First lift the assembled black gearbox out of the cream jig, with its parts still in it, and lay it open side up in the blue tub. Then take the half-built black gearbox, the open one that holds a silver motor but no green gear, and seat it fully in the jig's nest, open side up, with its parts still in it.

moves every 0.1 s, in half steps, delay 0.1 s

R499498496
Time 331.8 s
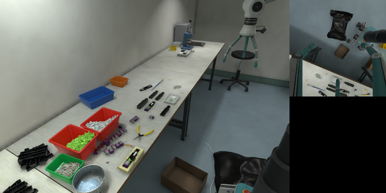C530 R642592512500600500444500417175t500404700i583548700m417548700e724485509

R499502496
R499510496e501512498
R499524496e503528497
R499540496e503544497
R499554496e502556500
R499568496e500566502
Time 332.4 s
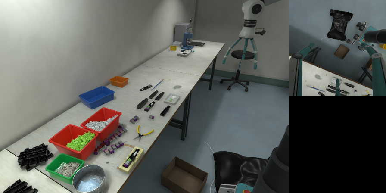C530 R642595512500600500444500417175t500404700i583548700m417548700e725490509

R500566498e500562502
R500560498e500554500
R500552498e500548498
R499552496e498548499
R499554496e498546499
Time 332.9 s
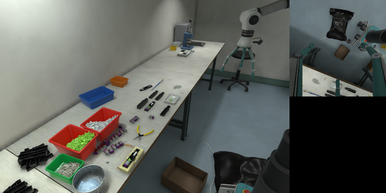C530 R642608512500600500444500417175t500404700i583548700m417548700e725502510

R499554496e498546499
R499554496e496544499
R499552496e496542499
R499552496e496542499
R500550498e496540499
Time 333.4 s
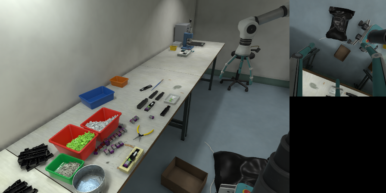C530 R642619512500600500444500417175t500404700i583548700m417548700e724512510

R500548498e496536499
R499544496e496532499
R499540496e495528497
R499530496e496520493
hold
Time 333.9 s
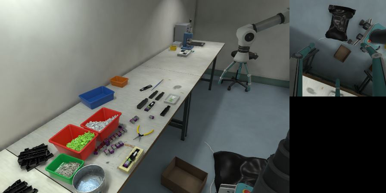C530 R642629512500600500444500417175t500404700i583548700m417548700e723520510

hold
hold
hold
hold
hold
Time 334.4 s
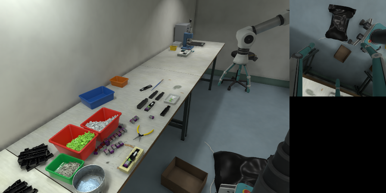C530 R642631512500600500444500417175t500404700i583548700m417548700e723521509

hold
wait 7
R494496481500496500500t500502500i498499500m502499500
R485496460500492500500t500508500i493496500m507496500
R474494434500484500500t500512500i490494500m510494500
R466494416500478500500t500511500i490495500m510495500
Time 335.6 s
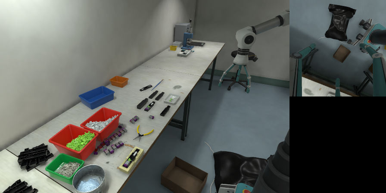C530 R641631509500600500446500416167t500410700i578545700m422545700e723522510

R465492412500476500500t500511500i491495500m509495500
R466492417500476500500t500511500i491495500m509495500
R470492425500478500500t500511500i491494500m509494500e489688515
R470494423500478500500t500511500i491494500m509494500e473716506
R460492407500470500500t500511500i491494500m509494500e431720504
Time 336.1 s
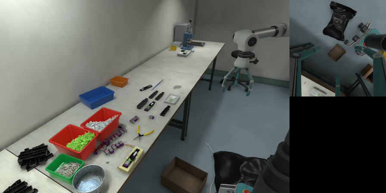C530 R635630493500600499461500408130t500429700i562536700m438536700e721546515

R451490388502462500500t500511500i490495500m510495500e389688508
R445488377502454500500t500511500i490495500m510495500e362636516
R446486375502452500500t500511500i490495500m510495500e346586519
R449486376502450500500t500511500i490494500m510494500e343546522
R451488380500450500500t500512499i490494500m510494500e340520519
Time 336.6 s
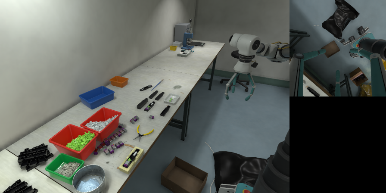C530 R625629471500600500487500401093t500448700i546527700m454527700e699582517

R452488382500450500500t500512488i490494493m510494493e337500515
R454490383500450500500t500512477i490494481m510494481e333484508
R456488383500450500500t500512472i490494471m510494471e332468500
R456490383500452500500t500510481i491495477m509495477e329452491
R457490385500452498500t500503498i497498499m503498499e329438480
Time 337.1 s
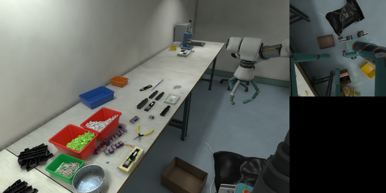C530 R615627448499600500522501402049t500470672i527516674m473516674e662584519

R456490383500452498500t500498499i501501499m499501499e331424470
R456490381500450498500t500501498i498499496m502499496e332412457
R453488378498450500500i499499493m501499493e338400441
R452490376498452500500i498499497m502499497e349414424
R450490372500452500500
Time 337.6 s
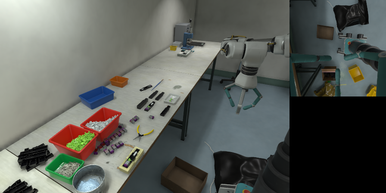C530 R606625424500600501553500415042t500473668i524514668m476514668e625570511

R451490370500454500500
R449490370500456500500
R452490376498462500500
R457490387498468500500
R465490403498474500500
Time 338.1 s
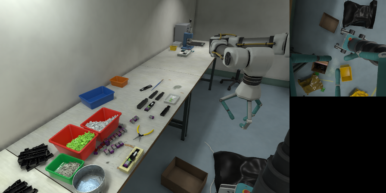C530 R596623399500600501576500435041t500473668i523514667m477514667e598562489

R472492424498482500500
R480494443
R487496462
R493498477500498502500
R497498488
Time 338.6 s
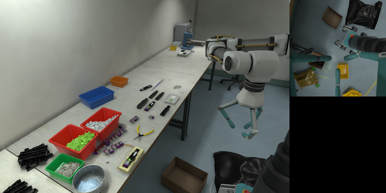C530 R591622386501600500582500443041t500473668i523514667m477514667e589561474

hold
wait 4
R501498496
hold
hold
R499498496
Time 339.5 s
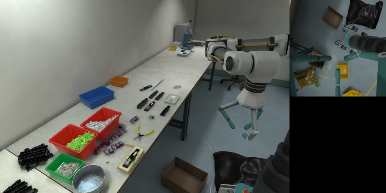C530 R591622386500600500582500443041t500473668i523514667m477514667e588561473

hold
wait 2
B501505500
B504515500
B508528500
B512541500
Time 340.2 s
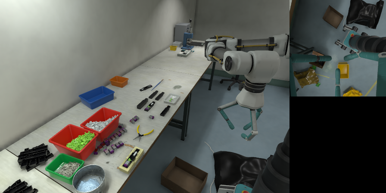C530 R588622384499600500582500443041t500473668i523514667m477514667e586561471

B515551501
B516557501
B517559501
B517558500
B516553500
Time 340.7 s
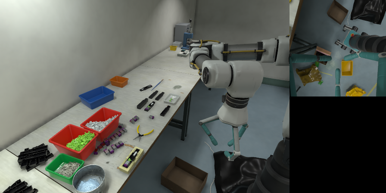C530 R563622362500600501583500444041t500473668i523514667m477514667e563561451

R507498504498500500500 B513545501
B511535501
B507524500
B504511500
R508496506 B505502501
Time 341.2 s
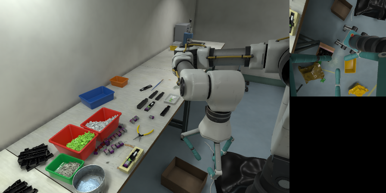C530 R547623349500600500583500444041t500473668i523514667m477514667e546561438

B514499503
B525500504
B537501506
B547502508
B555501509
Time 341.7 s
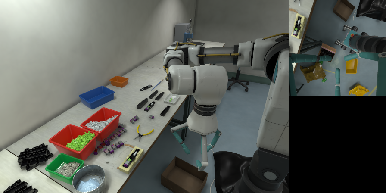C530 R538622356500600500584500445041t500473668i523514667m477514667e536561443

B560500510
B564500511
B566500511
B565499510
B562499510
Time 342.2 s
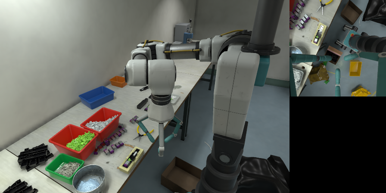C530 R509622371500600500586500448041t500473668i523514667m477514667e505561457

B556499510
B549500509
B540500507
B529500505
B517500503
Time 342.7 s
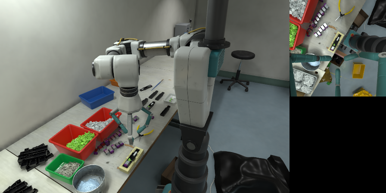C530 R486622383500600500587500451041t500473668i523514667m477514667e477561469

B507500501
hold
hold
hold
hold
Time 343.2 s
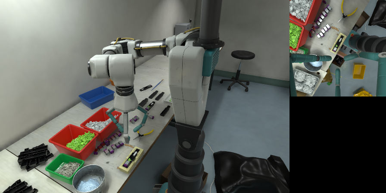C530 R483622384500600500587500451041t500473668i523514667m477514667e472561471

R500516500
R503534504
R503558508502500502500
R501576510
R502594512503500504500
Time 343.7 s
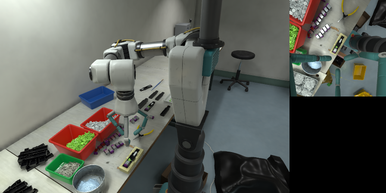C530 R483628385500600500587500451041t500473668i523514667m477514667e473563472

R502608514
R502610514
R504604512500500502500
R503590508
R503574504
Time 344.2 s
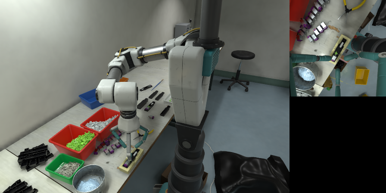C530 R483649388498600501587502451041t500473668i523514667m477514667e477573475

R500554500
R500540498
R500526498
R500516498
R502508498
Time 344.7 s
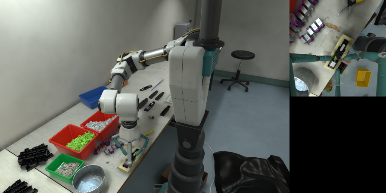C530 R483659389498600501587502451041t500473668i523514667m477514667e480579476

hold
hold
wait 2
R502506498502498502500
R502512498
R502520498
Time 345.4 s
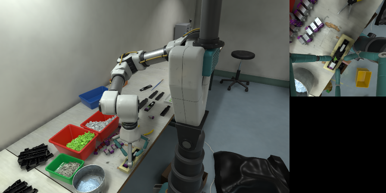C530 R484660389498600502587503452041t500473668i523514667m477514667e480580476

R502520498
R502520498
R502516498
R500510498
R500508498
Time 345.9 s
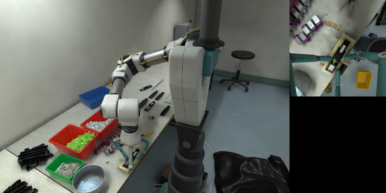C530 R484664389497600502588503452041t500473667i523513667m477514667e480582475

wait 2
R500504498t500502501i498499501m502499501
R500500498t500504501i496498501m503498501
Rm503498501
Rt500505501i496498501m504498501
Rt500502499i498499499m502499499
R502500500t500504498i496497498m504497498
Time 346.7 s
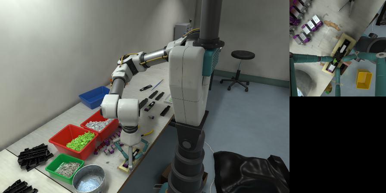C530 R484664389497600502588504452032t500478667i519511668m481512667e480582475

Ri496497498
Rt500502500i498498499m501499500
R500498498i500499500
hold
hold
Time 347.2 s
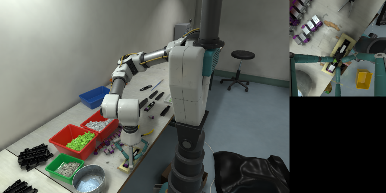C530 R484664389497600502588504452027t500479667i516511666m483510666e480582475

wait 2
R500498498
R500496498
R502494498
R502492498
R502490498
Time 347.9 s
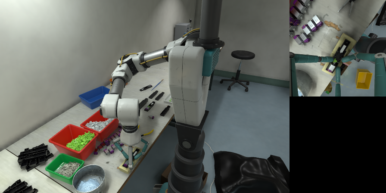C530 R484664389497600502588503452027t500479667i516511667m483511666e480582475

R502486498
R502486498
R502486498
hold
R500492498
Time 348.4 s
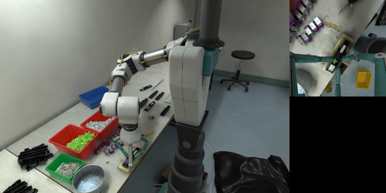C530 R484661389497600502588503452027t500479667i516511667m483511666e480581475

hold
hold
hold
R503498495
R505498491500500502500
R507500489503500504500
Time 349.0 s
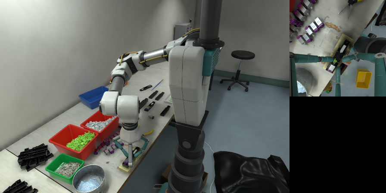C530 R484661389497600502588503452027t500479667i516511667m483511666e480580475

R507500489503500506500
R505502491505500507500
R503504494505500509500
R501506496506500511500
R501506496505500509500
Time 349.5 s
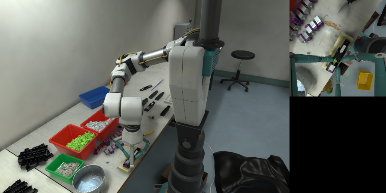C530 R484661387493600504588508452027t500479667i516511667m483511666e478581472

R502504498
R502502498503500504500
hold
hold
hold
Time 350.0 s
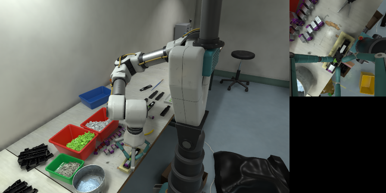C530 R484662387489599506587513452027t500479667i516511667m483511666e477581470

R500500498t500503499i499498499m502498500
Ri498498499
hold
hold
Rm501498499
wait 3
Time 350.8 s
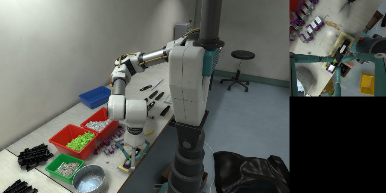C530 R484662387489599506587513452026t500479667i515510666m484511666e477581470

R502496498
R502494498
R500492498
R500490498
R500490498
R502492498
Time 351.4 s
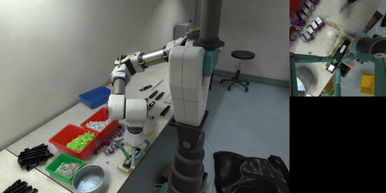C530 R484661387489599506587513452026t500479667i515510666m485510666e477580470

R502494498
hold
hold
hold
R498482500e495482505
R495466507
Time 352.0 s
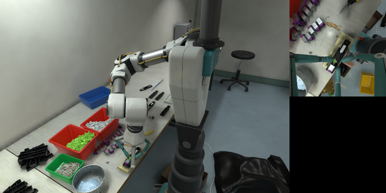C530 R484660388489599506587513452026t500479667i515510666m485510666e477580470

R489448520
R481438537
R473428554
R465422569
R457424585500504500500
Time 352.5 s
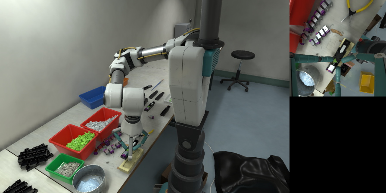C530 R481651393489599506587513452026t500479667i515510666m485510666e477573476

R451434598502506500500
R444450611502508500500
R439466617
R438482620500508500500
R438490622500508500500
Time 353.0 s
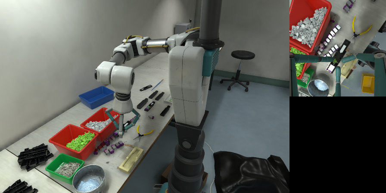C530 R471639413489599507585513450026t500479667i515510666m485510666e487562496

R438496624502510500500e582476586
R436496624502510502500e579474574
R436498624502510502500
R436498624500510502500
R436498624500510502500
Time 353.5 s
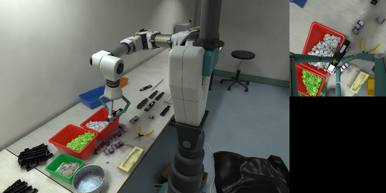C530 R458638438490599508582513444026t500479667i515510666m484510666e502557512

R436498624500510502500
R438498624502510502500
R438498624502508500500
R436498624502508500500
R436498624502508500500
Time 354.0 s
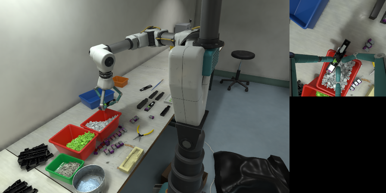C530 R445638463490599508578513439026t500479667i515510666m485510666e514556520

R438500624500510502500e522494511
R438504624500508502500
R438508624500508502500
R438514624502508502500
R440518619
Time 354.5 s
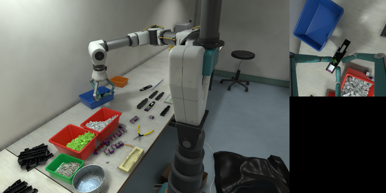C530 R433639488491599508575513435026t500479667i515510666m484510666e518555522

R443522613502504502500
R448520604
R454520591
R460514576
R468512563
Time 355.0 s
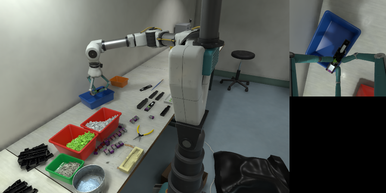C530 R421643511491599509573513433026t500479667i515510666m485510666e515558520

R476508546
R484506532
R491502519
R493500511
hold
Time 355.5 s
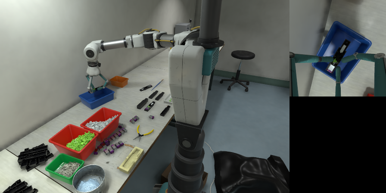C530 R416646521491599509573513433026t500479667i515510666m485510666e511559518

hold
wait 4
R502496498
R502494498
hold
hold
